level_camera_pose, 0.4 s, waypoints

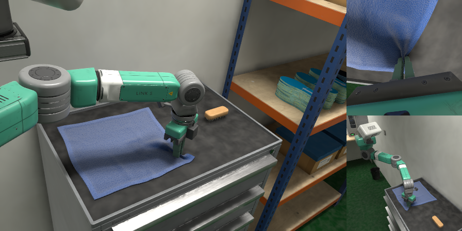R 84 624 720, 1 100 0, 51 -1 86, 6. Base. Camera 640, 6 56 82, 99 -11 0
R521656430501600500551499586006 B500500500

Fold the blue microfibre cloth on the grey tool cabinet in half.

R520656429500600499551500586004
